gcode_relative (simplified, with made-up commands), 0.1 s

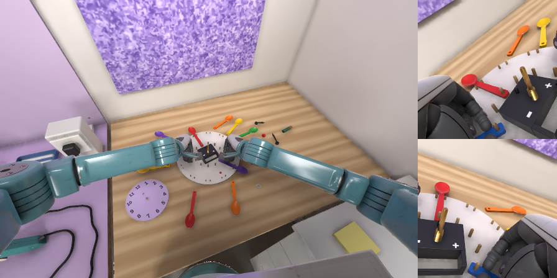R 509 -132 5, 9 30 -95, 98 -20 3, 1, tips 18 34 106, 19 56 108, 6 44 70. L 528 -6 4, 0 -23 -97, -100 10 -3, 1, tips 18 -34 106, 19 -56 108, 6 -43 70. Base. Head -9 51. Camera 135 -12 579, 62 -10 -78, -15 -99 0

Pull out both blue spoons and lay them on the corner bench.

T1 G91 G1 X0.0 Y0.1 Z1.6 A0.0 B0.0 C0.0 S0.0
T1 M100 (thumb) 0.0 1.1 -0.9
T2 G91 G1 X-0.1 Y-0.3 Z1.2 A0.0 B0.0 C0.0 S0.0
T2 M100 (thumb) 0.1 -1.1 -0.4
T2 M100 (index) 0.1 1.1 -0.8
T2 M100 (middle) 0.0 -0.1 -1.7
